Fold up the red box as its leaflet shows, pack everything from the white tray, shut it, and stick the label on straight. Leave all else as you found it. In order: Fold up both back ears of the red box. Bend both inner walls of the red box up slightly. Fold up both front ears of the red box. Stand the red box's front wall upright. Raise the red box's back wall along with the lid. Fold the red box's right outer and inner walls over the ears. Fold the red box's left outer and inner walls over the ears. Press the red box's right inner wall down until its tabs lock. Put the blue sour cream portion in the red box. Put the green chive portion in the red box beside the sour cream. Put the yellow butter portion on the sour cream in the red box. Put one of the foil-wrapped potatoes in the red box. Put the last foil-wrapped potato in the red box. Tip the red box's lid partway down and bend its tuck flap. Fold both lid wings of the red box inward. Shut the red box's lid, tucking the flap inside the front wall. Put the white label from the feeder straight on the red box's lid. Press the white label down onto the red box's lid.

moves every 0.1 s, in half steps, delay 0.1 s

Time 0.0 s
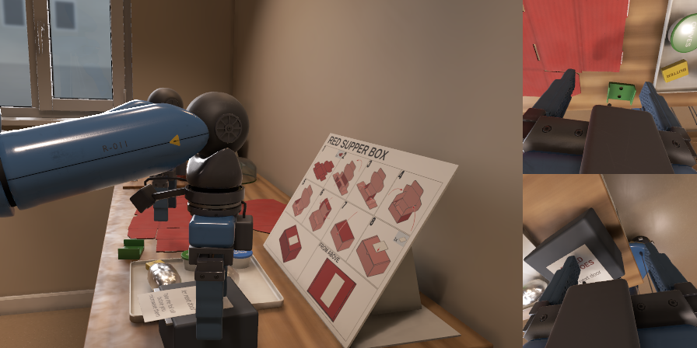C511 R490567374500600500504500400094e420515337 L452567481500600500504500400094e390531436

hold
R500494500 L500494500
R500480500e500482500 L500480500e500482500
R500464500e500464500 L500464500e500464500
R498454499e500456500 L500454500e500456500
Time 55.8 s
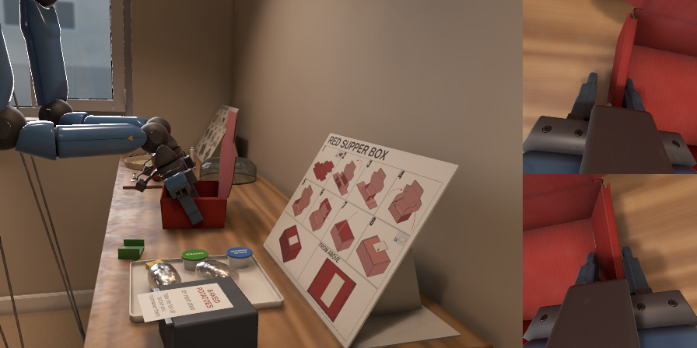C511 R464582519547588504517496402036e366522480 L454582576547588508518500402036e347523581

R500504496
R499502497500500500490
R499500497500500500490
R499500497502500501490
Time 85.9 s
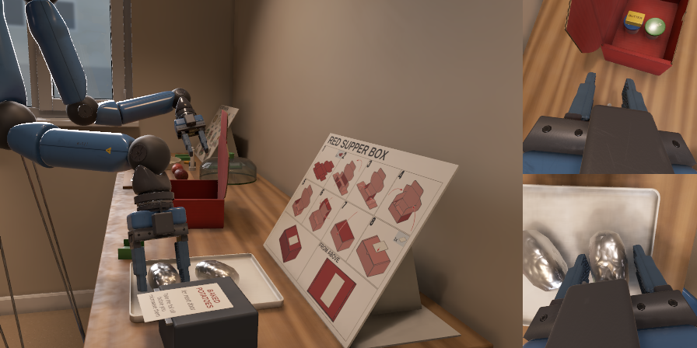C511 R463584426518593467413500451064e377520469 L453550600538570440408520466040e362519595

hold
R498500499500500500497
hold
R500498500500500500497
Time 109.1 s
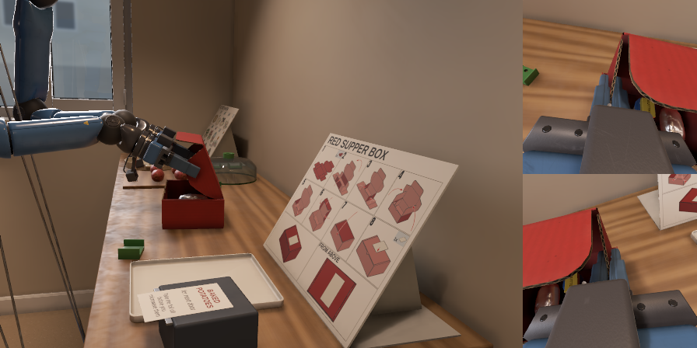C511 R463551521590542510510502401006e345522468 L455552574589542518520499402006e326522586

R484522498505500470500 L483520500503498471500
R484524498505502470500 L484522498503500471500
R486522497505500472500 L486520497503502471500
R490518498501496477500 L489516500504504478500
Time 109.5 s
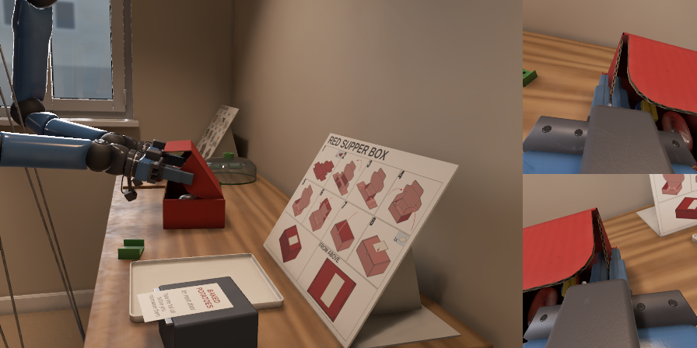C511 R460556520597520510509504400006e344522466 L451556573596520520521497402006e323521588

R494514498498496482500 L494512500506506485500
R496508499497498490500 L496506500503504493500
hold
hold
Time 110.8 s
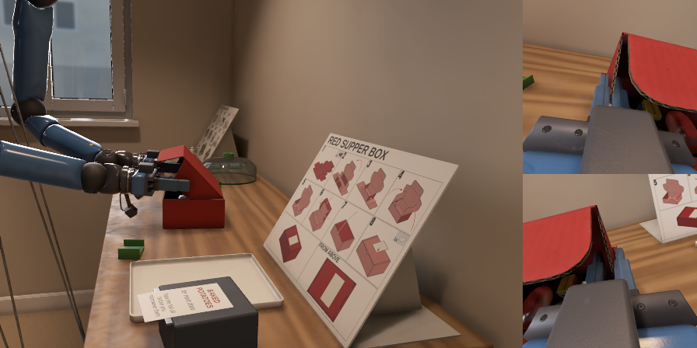C511 R458559520599507513513503401016e344522466 L450558573598507518518498402006e323521588

R445492482492496520500
R448488475491496529500
R453488473489498532500
R464486473487496532540
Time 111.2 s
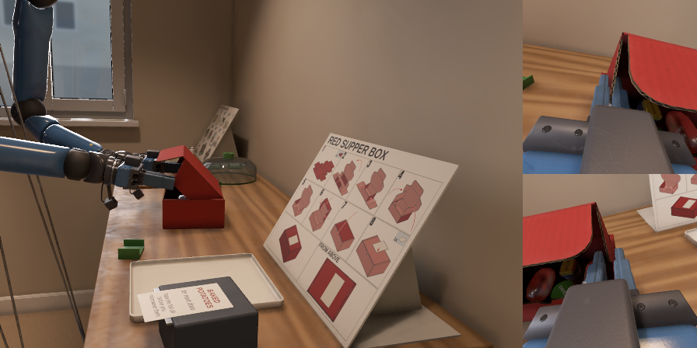C511 R448557516596523515515499401020e335519457 L450558573598507518518498402006e323521588

R481484471484494530500
R495482468482494529500
R497480469483492528500
R500472474477486525500
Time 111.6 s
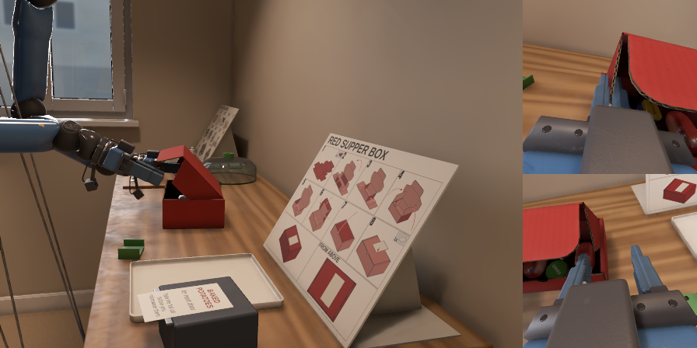C511 R443554509588546514520491402060e327516455 L450558573598507518518498402006e323521588

R506460481471480525500
R510450487469474524500
R517434500461460521500
R528414517454446518500
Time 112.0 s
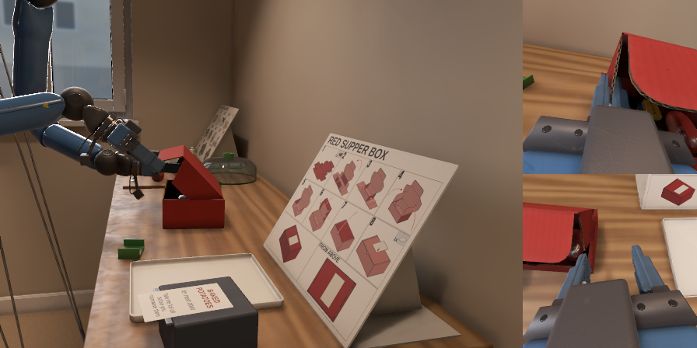C511 R444545505575565514537478410060e328518462 L450558573598507518518498402006e323521588

R524426544450438517500
R510458573446434517500
R499488594446432517500
R491506608446432517500
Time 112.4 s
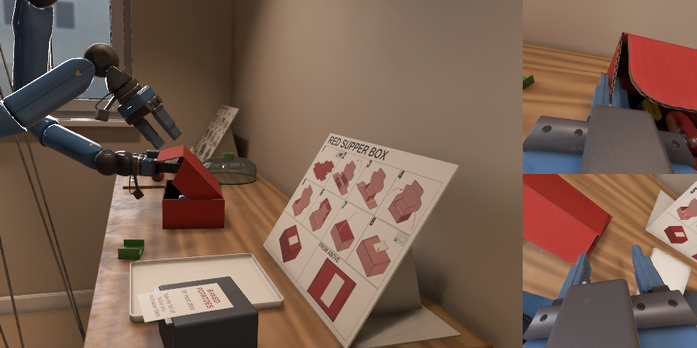C511 R448531514558580518574457449060e351523473 L449558573598507518518498402006e323521588

R488512607451438515500
R488512596458446513500
R493524566470462516500
R504544527487484523500
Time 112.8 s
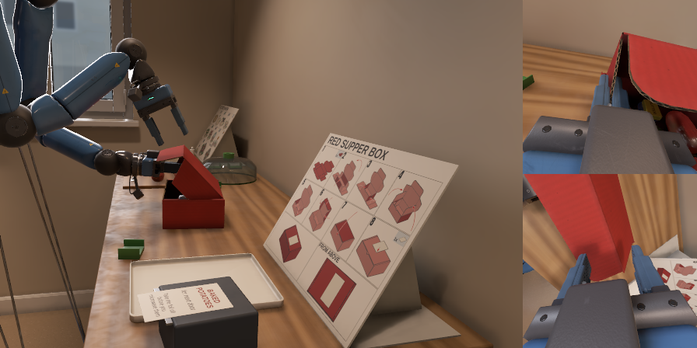C511 R445533537541591508591459506060e370521487 L449558573598507518518498402006e323521588

R509552504496498526500 L501500498
R510548497497500523500 L501500498498500499510
R506532500499500514500
R502514501
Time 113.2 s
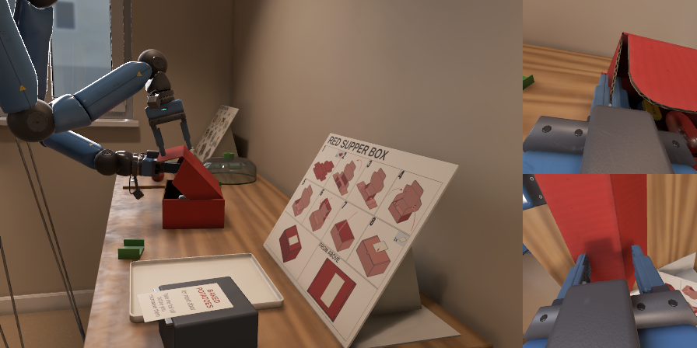C511 R447543540524597504596476516060e376519492 L449559573598507518518498402006e323521588

hold
R500500500500500500500
hold
hold
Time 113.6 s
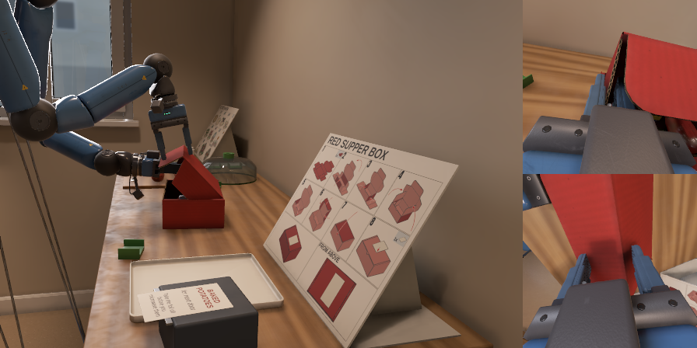C511 R447545541521598504596479516060e377519493 L449559573598507518518498402016e323521588

L484498498502502505500
L457496496504504512506
L445496502500504522500
L449496510497502529500
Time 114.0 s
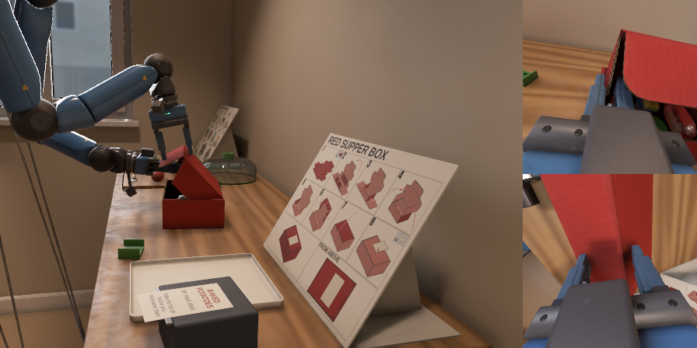C511 R447545541521598504597479515060e377519493 L443558573598514516516500401016e319520590

L452494511496502531500
L464496516498504532500
L484498524499504530500
L500496528499504525500
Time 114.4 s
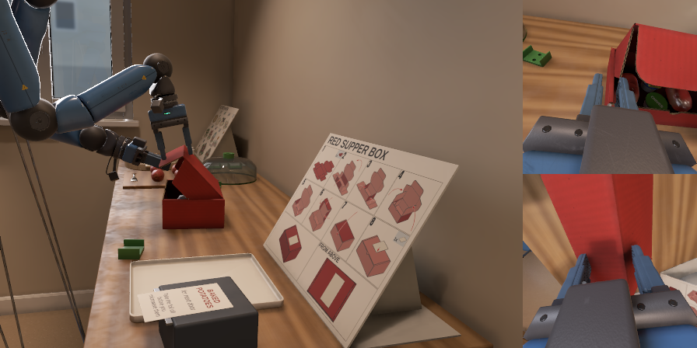C511 R447545541521598504596479515060e377519493 L434557576592537513514501401022e307516593

L502496529499506525500
L502496529499506525478
R500502500 L511498526501512524500
R500506500 L527500524507520524500
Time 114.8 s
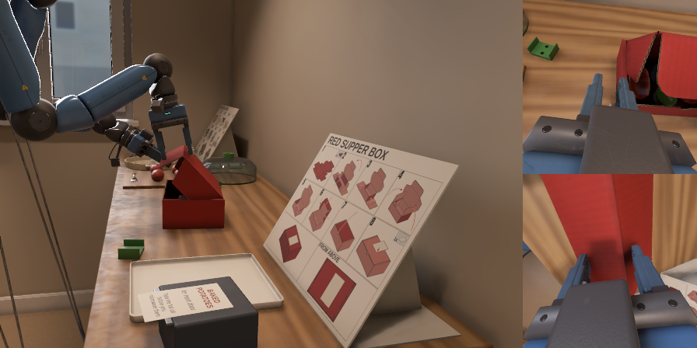C511 R447545541521598504596479515060e377519493 L435556583584554509509503400022e306516586

R500508500 L538500524510526523500
R502510501 L549502522512534524500
R500514500501500498500 L574506519519548527500
R498516499 L597506515525560529500
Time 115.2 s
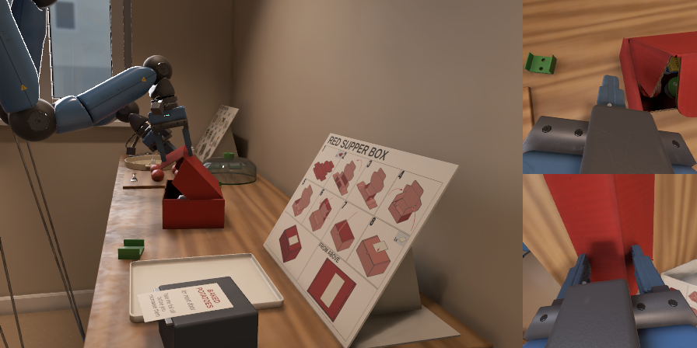C511 R447546541521598504596478515061e377519492 L445557588573568496484511402000e319521580

R501512498501500498500 L606506516527566530500
R503506499 L601508510527568530500
L587508487527566530500
L569508461528566528500
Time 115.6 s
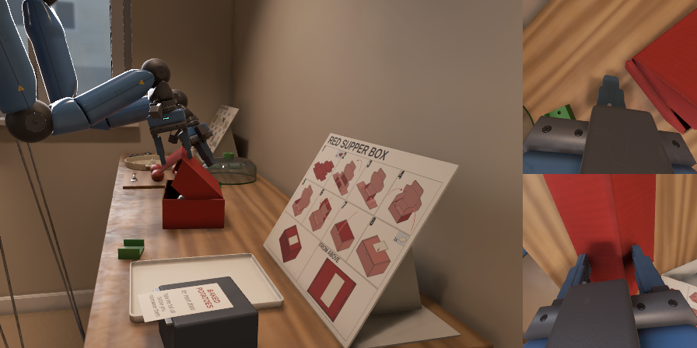C511 R447548540523597504596477515060e375519491 L467559590549585480436520426000e356521586

L550510429526566527500
L533510412524562527500
L524510417523552522500
L519508436517540517500
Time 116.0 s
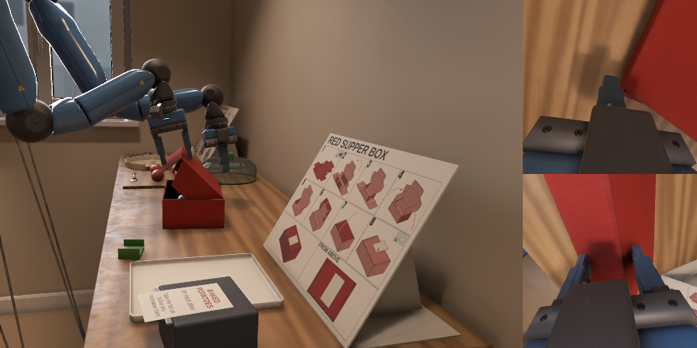C511 R447548540523597504596477515060e375519491 L478561574520596480406513469000e384511585

L509504467509522510500
L501500492
L498498499
hold
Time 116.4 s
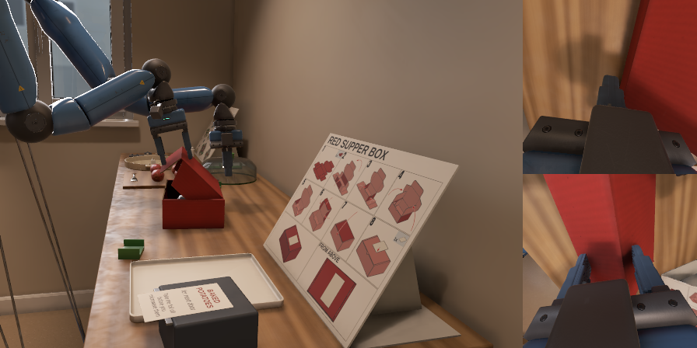C511 R447548540523597504596477515060e375519491 L479562568511598484402508484000e393505580

L497504497
L491522490
R500502500499500497500 L484540485
R500508500501500492500 L487546489
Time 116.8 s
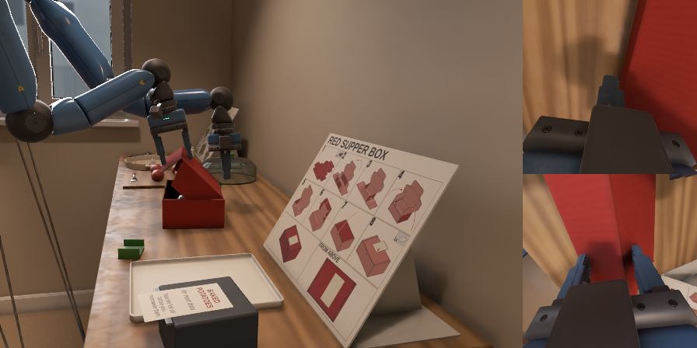C511 R447548540523597504596477515060e375519491 L478565567511598484402508483000e392506580

R502516501503498488500 L493542495
R506528502 L499522497
R508534501500500500500 L501506498
R513532501500500500500
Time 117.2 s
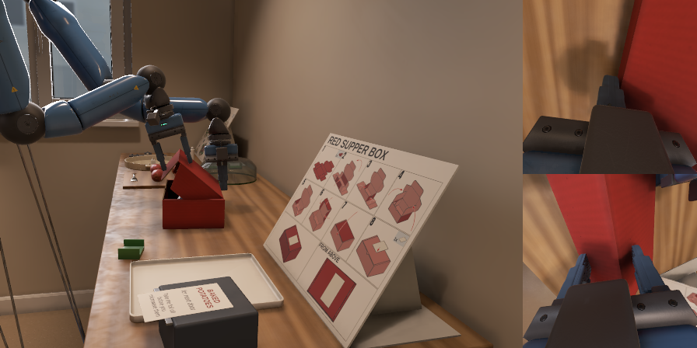C511 R447552541528596505594471516060e372520489 L476572565511598484402509483000e391507579

R514526501500500496500
R512524503501500492497
R508518501503500488500
R502518501503500488500
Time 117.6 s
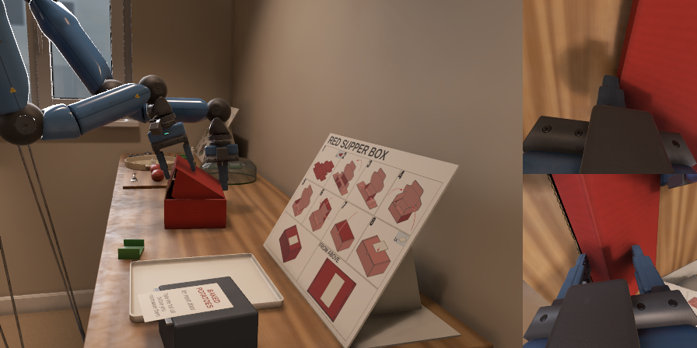C511 R449557541532595505593468516060e371521488 L477572565511598484402509483000e391507579

R496522499501500492500
R492526499501502496500
R488528497500502504506
R482520497497500518500
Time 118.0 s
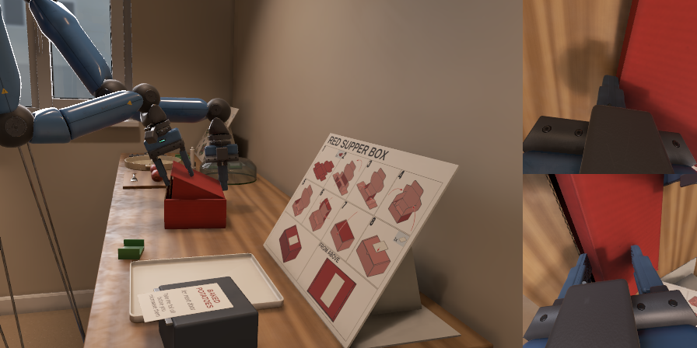C511 R448561541537593506591462515058e367522486 L477572565511598484402509483000e391507579

R478514496495500530500
R478516496495500535500
R482520497496500533500
R487522499496500526500
